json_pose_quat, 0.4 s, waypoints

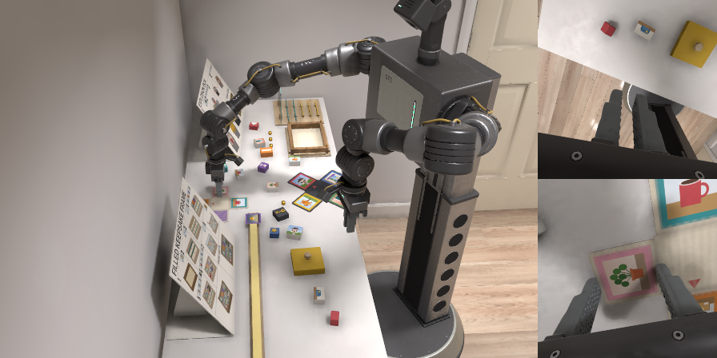R 598 -404 20, 0 0 -100, 35 94 0, 61. L 440 261 312, 0 0 -100, -18 -98 0, 13. Base. Camera 1057 1218 1321, -30 -74 -60, -92 39 -2
{"right": {"position": [0.598, -0.404, 0.020], "rotation": [0.002, -0.178, -0.984, 0.001], "gripper": 0.061}, "left": {"position": [0.440, 0.261, 0.312], "rotation": [0.001, 0.996, -0.090, 0.001], "gripper": 0.013}, "base": [0.000, 0.000, 0.000]}

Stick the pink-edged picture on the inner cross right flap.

{"right": {"position": [0.598, -0.405, 0.023], "gripper": 0.013}, "left": {"position": [0.440, 0.260, 0.312], "rotation": [0.001, 0.996, -0.089, 0.001]}}
